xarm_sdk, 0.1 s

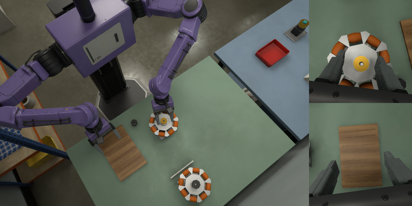R 467 -260 189, 44 -2 -90, 1 -100 3, 88. L 534 10 135, 42 -22 -88, -46 -89 0, 59. Base. Camera 755 -202 1133, -30 21 -93, 64 76 -3
right.set_servo_cartesian([466.6, -259.8, 188.6, 178.2, -26.3, 1.6])
right.set_gripper_position(793)
left.set_servo_cartesian([534.3, 9.6, 135.1, -180.0, -28.5, -27.2])
left.set_gripper_position(532)
base.move(0.0, 0.0, 0.0)

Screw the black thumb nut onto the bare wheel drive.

right.set_servo_cartesian([457.5, -230.3, 188.5, 171.9, -23.2, 31.5])
right.set_gripper_position(748)
left.set_servo_cartesian([529.9, 58.5, 180.3, -180.0, -28.5, -27.2])
left.set_gripper_position(636)
